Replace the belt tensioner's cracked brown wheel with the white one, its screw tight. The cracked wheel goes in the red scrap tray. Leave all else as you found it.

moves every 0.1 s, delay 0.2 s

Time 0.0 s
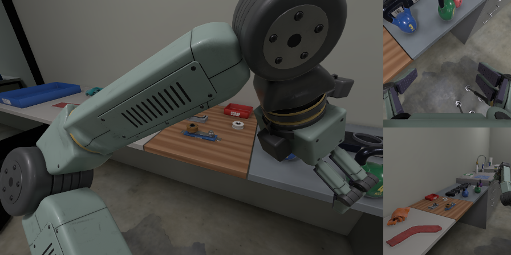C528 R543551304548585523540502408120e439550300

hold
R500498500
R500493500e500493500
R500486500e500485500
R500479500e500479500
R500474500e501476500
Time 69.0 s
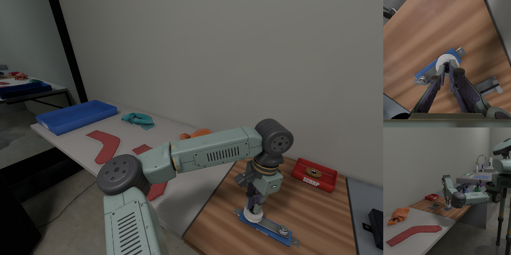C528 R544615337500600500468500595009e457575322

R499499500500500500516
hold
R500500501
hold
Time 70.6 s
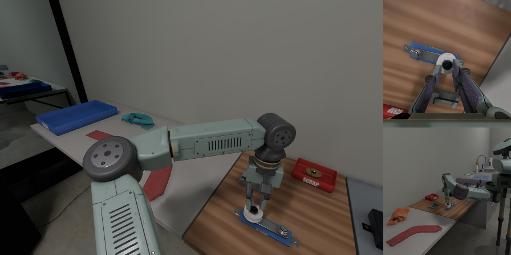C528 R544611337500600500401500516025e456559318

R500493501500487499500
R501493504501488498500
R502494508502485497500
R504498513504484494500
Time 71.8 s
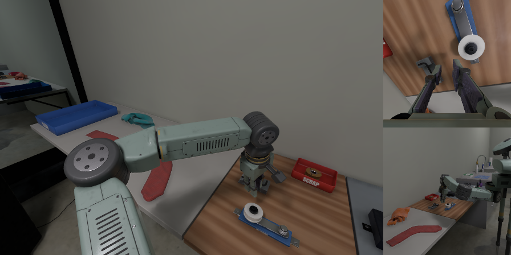C528 R548611354520596521421529446025e450559314

R505504520506485491500
R505504519506485491500
R505505519505486491500
R505509517504489493500
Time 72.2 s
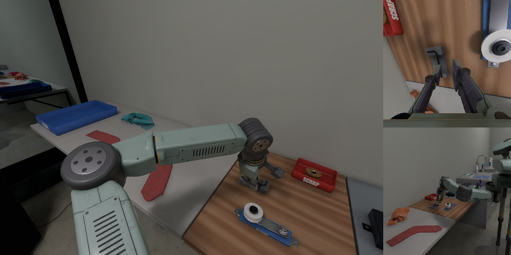C528 R550612363526590534440543433025e448561314

R505512513503494496500
R505511508502497499500
R503508505
R501504502500500500500
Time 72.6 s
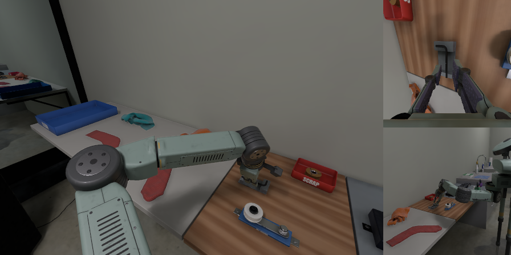C528 R553617369528587541451550429025e450563315

hold
hold
R500500500
R500501501500500500491
R502508504
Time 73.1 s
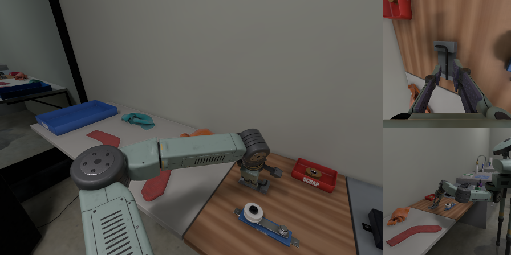C528 R553618369528587541451550429025e450564316

R505514507
R505514507
R504511506
R502506504
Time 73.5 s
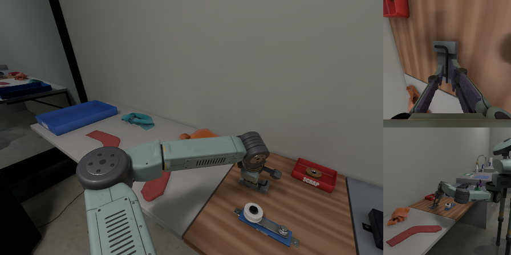C528 R554623372528587541451550429016e452566318

R501503502
hold
hold
R500500500500500500484
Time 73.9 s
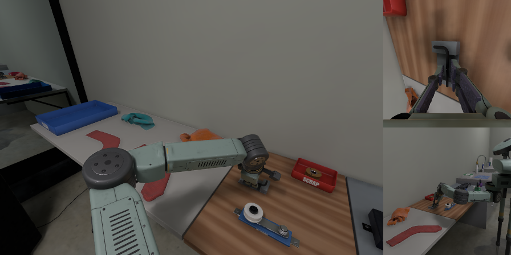C528 R555624373528587541451550429016e452567318

hold
hold
hold
hold
hold
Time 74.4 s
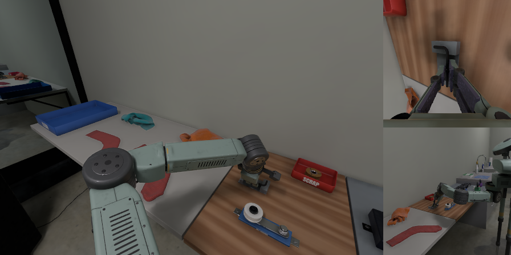C528 R555624373528587541451550429006e452567318

hold
hold
hold
hold
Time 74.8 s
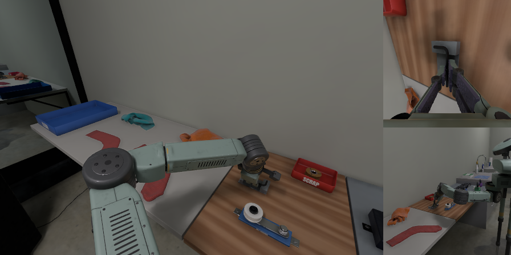C528 R555624373528587541451550429005e452567318

R500490500
R500480499499499499500
R499476496496496498500
R498479493493494497500
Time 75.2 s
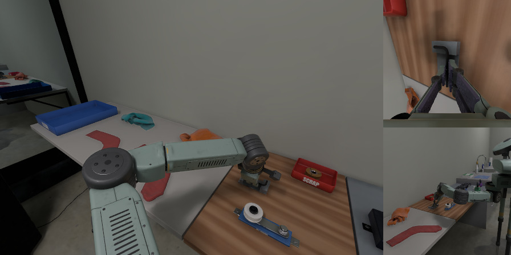C528 R555622373528587541451550429005e452565318

R497486491491491496500
R496494489488488495500
R496497487487488494500
R496497487487488494500
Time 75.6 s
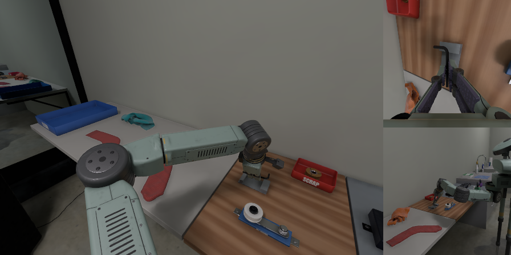C528 R554614369529589534462544418005e452563317

R495497487487488494500
R495497487487488494500
R496496488487488494500
R497496488487488494500
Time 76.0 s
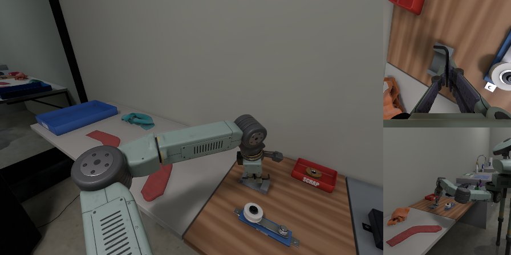C528 R552613364532592522482528406005e449565316

R496497487487488494500
R496497486487488494500
R496496486486488493500
R496496487487488494500
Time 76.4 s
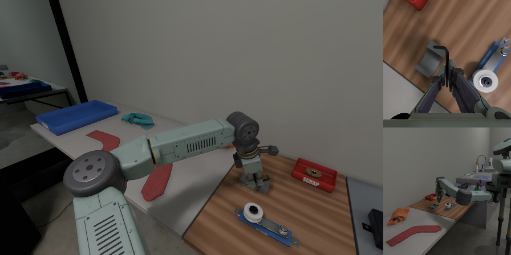C528 R551611359536592512500513401005e447567314

R496497488487488494500
R496497487487488494500
R496496487487488494500
R496496487486487494500
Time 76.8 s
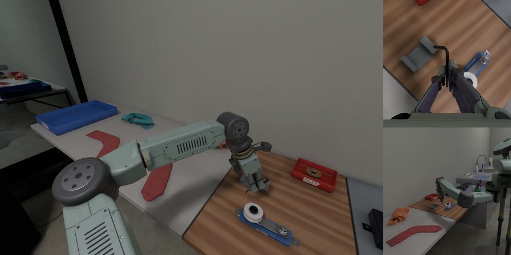C528 R548610352545589500521489403005e441570311

R496496487486488494500
R496496488487488493500
R497496488488488494500
R496496487487488494500
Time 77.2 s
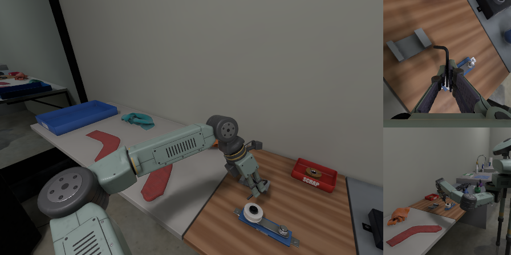C528 R547608347554584491536467413005e436574307

R496496487487488494500
R496496488487488494500
R496496488487488494500
R496497488487488493500
